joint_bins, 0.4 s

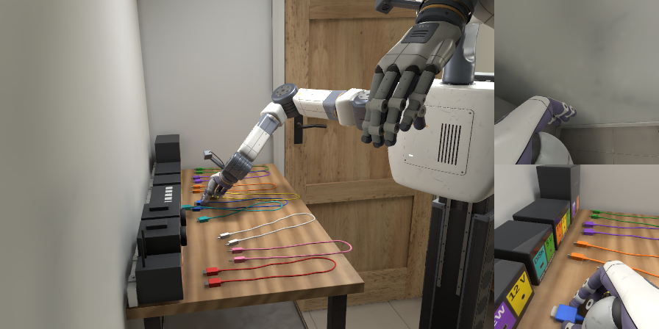R joints 69 94 -102 105 -147 78 -8, 369 -679 18, 46 -34 -82, -60 -80 0, 9, tips 15 26 124, 16 56 126, 6 44 73, -10 40 65, -21 39 58. L joints 112 35 -72 85 77 -98 47, 602 170 432, 0 0 -100, -100 0 0, 96, tips 15 12 123, 21 -106 124, 4 -106 125, -13 -107 122, -28 -104 102. Torso joints 694. Base. Camera 1104 463 551, -61 -74 -29, -77 64 -2

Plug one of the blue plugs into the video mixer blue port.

137 130 147 147 137 156 115 0 128 120 131 126 134 132 128 128 126 128 128 126 128 128 126 128 127 128 127 128 128 128 255 128 128 128 128 128 128 128 128 128 128 128 128 128 128 128 128 128 128 128
